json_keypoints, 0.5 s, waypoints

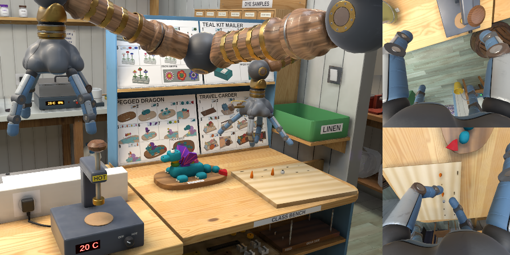R 551 -415 1025, -1 -2 -100, 11 -99 2, 28, tips 0 -24 179, 146 0 157, 0 24 179, -143 0 160. L 675 449 1256, 0 0 -100, 0 -100 0, 195, tips 0 110 179, 110 0 179, 0 -110 179, -110 0 179. Base. Camera -66 1056 1490, 51 -82 -26, -84 -54 4
{"right": {"points": [552.2, -412.7, 1145.3, 548.3, -391.2, 1024.9, 553.7, -438.6, 1025.7], "thumb": [0.0, -23.6, 178.6], "index": [145.8, 0.0, 157.5], "middle": [0.3, 23.6, 178.5], "ring": [-143.0, -0.1, 160.3]}, "left": {"points": [675.5, 448.8, 1376.3, 675.0, 341.2, 1256.2, 675.0, 556.6, 1256.4], "thumb": [0.0, 109.8, 178.8], "index": [109.7, 0.0, 178.8], "middle": [0.0, -109.8, 178.8], "ring": [-109.8, 0.0, 178.8]}, "base": [0.0, 0.0, 0.000]}

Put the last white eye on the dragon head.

{"right": {"points": [459.1, -509.3, 1046.2, 457.9, -489.1, 925.6, 455.0, -536.6, 927.1], "index": [145.9, 0.0, 157.4], "middle": [0.3, 23.5, 178.5], "ring": [-147.0, -0.1, 156.3]}, "left": {"points": [675.6, 448.4, 1377.3, 675.4, 340.8, 1257.2, 675.5, 556.2, 1257.4]}, "base": [0.1, 0.1, 0.000]}
